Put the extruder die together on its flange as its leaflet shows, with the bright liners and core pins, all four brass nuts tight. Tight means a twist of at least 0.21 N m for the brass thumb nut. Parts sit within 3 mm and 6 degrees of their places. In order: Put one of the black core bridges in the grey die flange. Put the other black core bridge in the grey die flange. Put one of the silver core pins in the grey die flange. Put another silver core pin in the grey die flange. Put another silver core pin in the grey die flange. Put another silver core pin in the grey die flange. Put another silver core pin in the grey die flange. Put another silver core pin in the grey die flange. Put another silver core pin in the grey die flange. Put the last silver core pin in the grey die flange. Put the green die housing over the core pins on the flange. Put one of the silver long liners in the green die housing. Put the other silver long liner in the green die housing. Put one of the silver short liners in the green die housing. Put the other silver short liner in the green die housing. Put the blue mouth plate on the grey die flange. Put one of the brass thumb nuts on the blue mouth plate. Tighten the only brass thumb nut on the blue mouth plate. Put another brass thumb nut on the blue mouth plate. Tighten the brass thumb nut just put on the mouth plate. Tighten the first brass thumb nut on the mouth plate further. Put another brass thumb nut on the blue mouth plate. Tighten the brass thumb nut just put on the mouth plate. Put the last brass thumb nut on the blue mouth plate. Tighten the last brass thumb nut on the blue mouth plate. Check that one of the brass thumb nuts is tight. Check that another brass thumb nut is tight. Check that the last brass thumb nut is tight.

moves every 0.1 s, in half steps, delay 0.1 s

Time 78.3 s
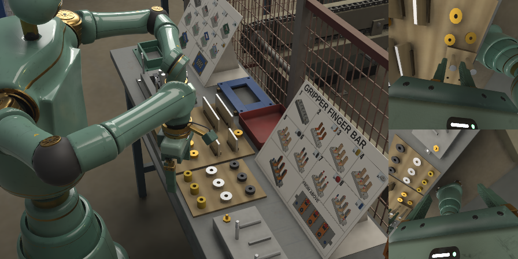C537 R488710476500600500474500403110e434657427 L484747574500600500406500467030e465689644

hold
hold
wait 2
L498496501
L498480501
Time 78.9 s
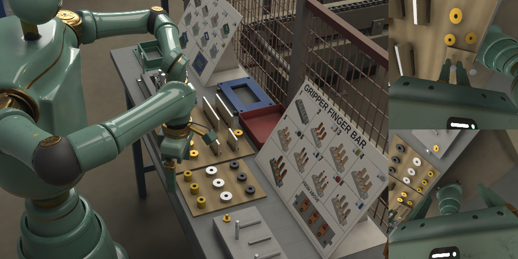C537 R488710476500600500474500403110e434657427 L484747574500600500406500467015e465689644

L499458503
L497428510
L494408522
L487404544e480444536
